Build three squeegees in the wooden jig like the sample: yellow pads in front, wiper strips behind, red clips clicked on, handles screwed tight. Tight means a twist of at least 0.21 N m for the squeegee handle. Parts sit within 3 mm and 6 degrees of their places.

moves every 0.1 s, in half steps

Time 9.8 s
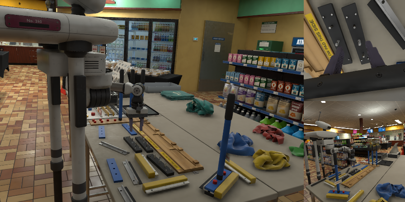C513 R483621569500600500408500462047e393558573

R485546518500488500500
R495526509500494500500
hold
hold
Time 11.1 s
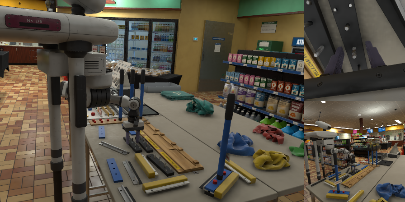C513 R479640572500600500410500456047e390568570

R500506500
hold
R500500500500498500460
R500500500500498500460
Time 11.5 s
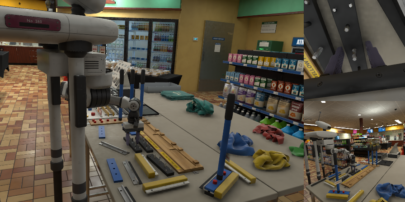C513 R479641572500600500410500456047e390568570

R500500500500500500460
hold
R500500500500500500461
hold
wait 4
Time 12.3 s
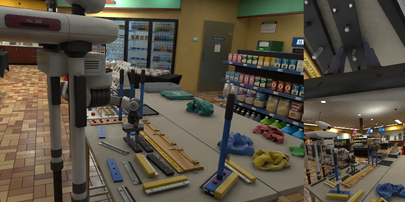C513 R479641572500600500410500456037e390568570

R500480500
R500460500
R507438505
R523428509
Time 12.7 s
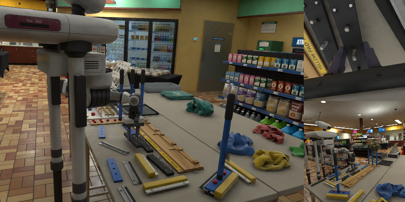C513 R480632573500600500410500456037e390564570

R552430518500502500500e546476533
R577444526
R596466532500502500500
R606484536500502500500
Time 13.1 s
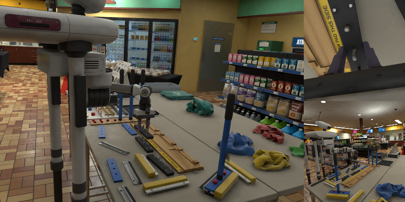C513 R496622578500600500410500457037e404560579

R610498536500504500500
R606508536
R596522532502502498500
R581534528502502498500
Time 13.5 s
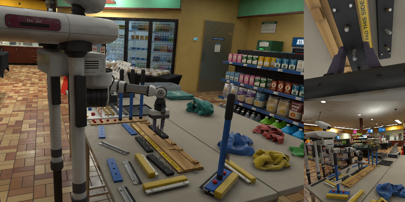C513 R517624585500600500409500459037e425560586

R554542520
R529542510e532530501
R510528503
hold
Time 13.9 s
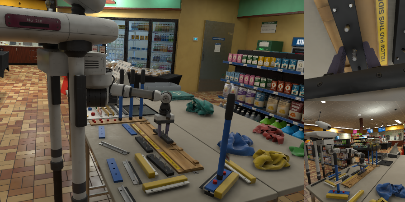C513 R523631587500600500409500459037e433565586

R500500502
hold
R500502500
R502514502
R501526504500500502500
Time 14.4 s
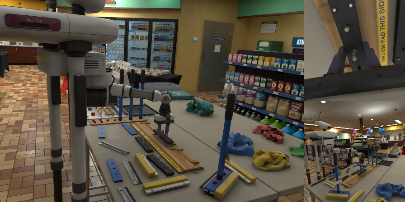C513 R523632588500600500409500459037e433566586

R502528502
R502524500
R500520500
R500516500
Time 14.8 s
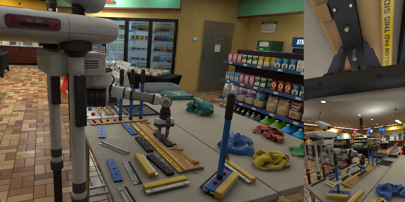C513 R523637588500600500409500459037e434568586

hold
R500506500
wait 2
R500504500500500500510
R500500500
hold
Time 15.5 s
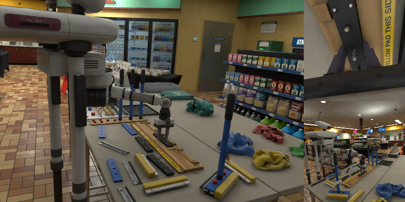C513 R523637588500600500409500459037e434568586

hold
hold
hold
hold
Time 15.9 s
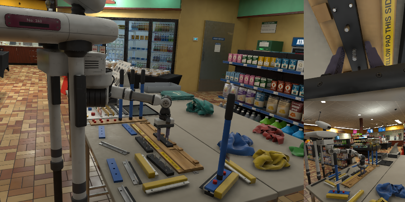C513 R523637588500600500409500459047e434568586

hold
hold
R500496500
R500480500
R500460498
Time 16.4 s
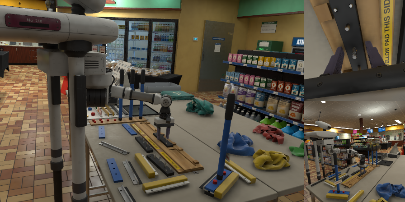C513 R523635588500600500409500459047e434567586

R507444495500492500500
R516440486500482502493
R536452473500464502500
R551470459500448500500
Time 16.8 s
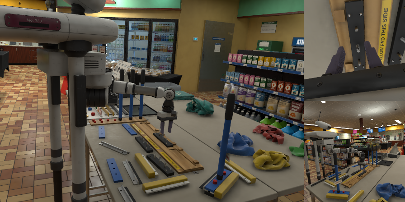C513 R528624584500600500417500444040e437562587

R558486452500438500500
R560494450500436500500
R562498449500434500500
R562500449502434500500e570514492
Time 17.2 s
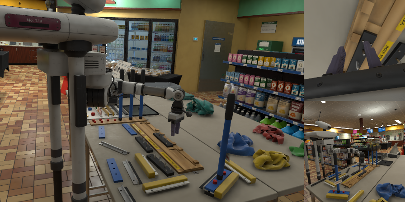C513 R540623574500600500451500413040e450562587

R562500449502434500500e568514490
R560502450502434500500
R560500450500434500500
R562500449500434500500
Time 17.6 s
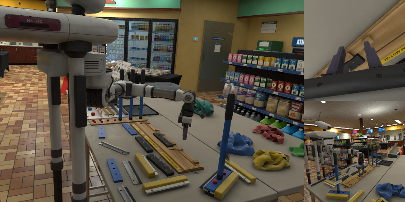C513 R553623564499600500495500400040e464564584

R562500449500434500500
R562500449502436498500
R560500450502436498500
R560500450502434500500
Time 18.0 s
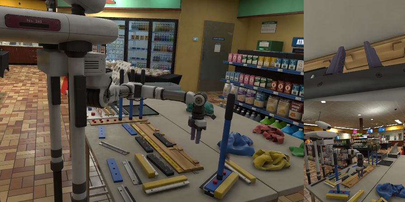C513 R566623553500600500539500408040e478565580

R560502450500434500500
R562502449502434500500
R562500449502434498500
R562500449502436498500
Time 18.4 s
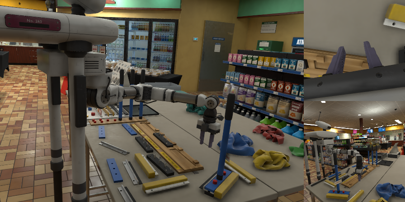C513 R578623543500600500577500436040e492565572

R560500450500436498500
R560500450500434500500
R560500450502434500500
R562502449502434500500
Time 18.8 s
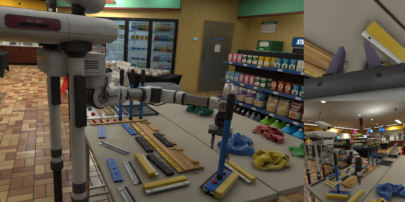C513 R591623533499600500597501477040e505565562

R562502449502436498500
R560502450502436498500
R555504454502440498500
R551508459500446498500
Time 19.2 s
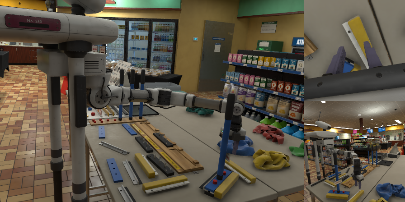C513 R603624523499600500598501520040e516565549

R539516467500458498500
R528520478500470500500
R514516488502484500500
hold
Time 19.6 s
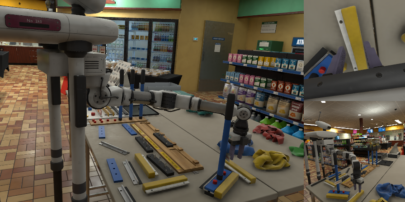C513 R608627519499600500592500538040e521566541

hold
hold
hold
R504514501
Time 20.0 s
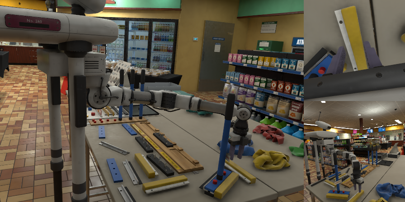C513 R608627519500600500593500538040e521566541

R506528499498500498500
R504542499
R502546500
R500540500
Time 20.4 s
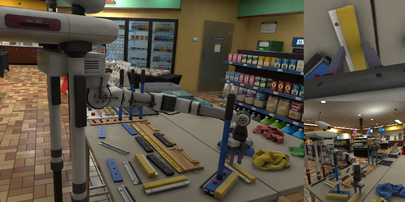C513 R609635519501600499592500538040e521569540

R500530498
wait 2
R500500500
R500502500500500500460
hold
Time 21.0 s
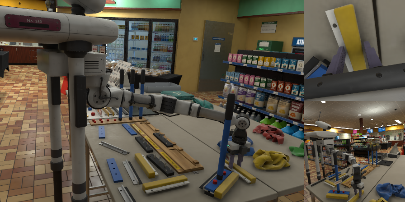C513 R609638519501600500592500538040e521571539

hold
hold
hold
hold
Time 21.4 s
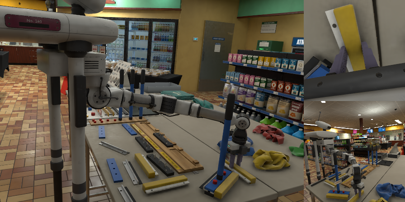C513 R609638519501600499593500538031e521571539

hold
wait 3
R500482500
R500460502500502500500
R495434507500508500500
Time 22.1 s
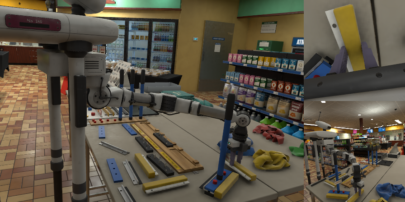C513 R609633519501600500593500537030e521570540

R484424512500516500500
R464430523500534500500e472476552
R446446537498552502500e456486568
R435468545498564502500e449494573
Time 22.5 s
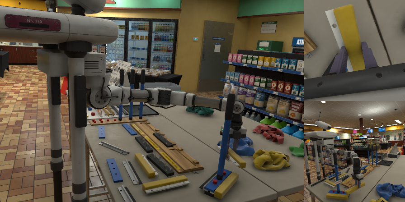C513 R600620524501600500599499510030e516564549

R433484545498566502500e445498569
R431496544500566500500
R431498544500566500500
R431500544498566502500
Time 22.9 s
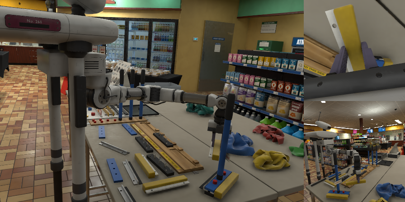C513 R586619533501600500593499464030e503564563

R433500543498566502500
R433500543500564502500
R433500545500566500500
R433500545498566500500
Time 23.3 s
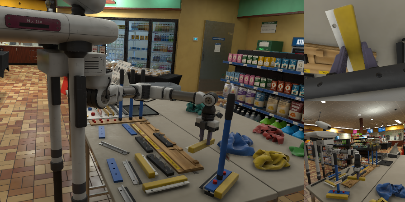C513 R572619542501600500567499426030e490564573

R433500545498566500500
R433500545500564502500
R433500545500566502500e431502530
R433500543500566500500e427504528
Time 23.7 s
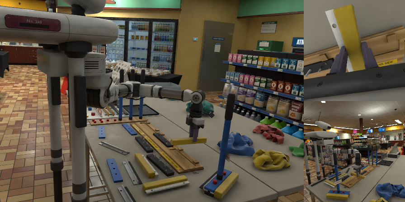C513 R559619551500600500527500404030e476564581

R433500543498566500500e424504525
R433500545500566500500
R433500545500566500500
R433498545500566500500
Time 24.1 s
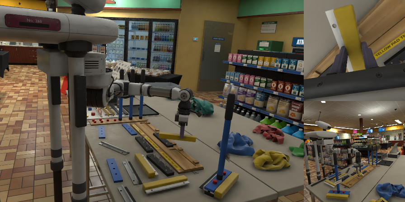C513 R545619560501600500481500402030e460564585

R433498545500564502500
R433500545500564502500
R433502543500566500500
R433502545498566500500e425500501
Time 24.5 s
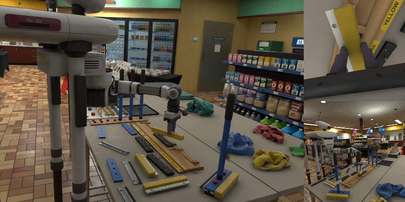C513 R531620569501600500439500421030e445562587

R433502543498566500500e428502497
R437508541500562500500e428502495
R444516536500554500500e440504493
R458524526500540500500
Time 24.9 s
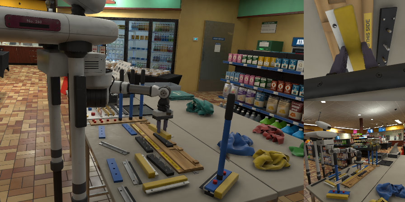C513 R518622577501600499413500452030e430563586

R473530516500528500500
R487522508
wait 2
R500500500
R502502500
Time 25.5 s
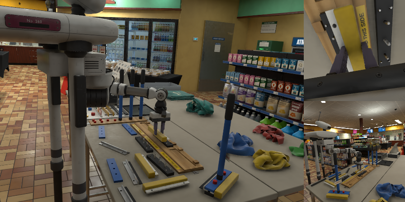C513 R516625578501600500409500459030e426564586

R506516503500500502500
R507530505501500504500
R506536503
R502532502
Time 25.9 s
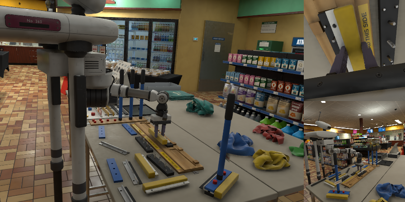C513 R517630579499600500409499459030e429566586

R500524500
R500518500
hold
R500504500
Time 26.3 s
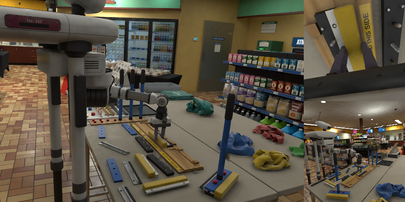C513 R517634579499600500409499459030e428568586

R500504500
hold
R500504500500500502510
R500502500500500502506
R500500500500500500510
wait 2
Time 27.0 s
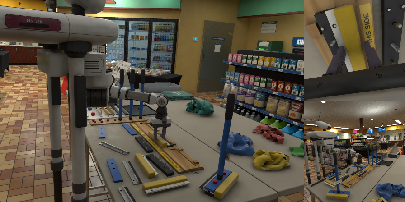C513 R517634579500600500409500459040e428568586

hold
R500496500
R500480500
R501462494500500500474
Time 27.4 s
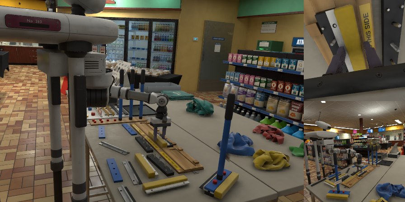C513 R517632579499600500409499459040e428567586

R502452472
R507454442
R511468413e528494504
R514480395e540504504
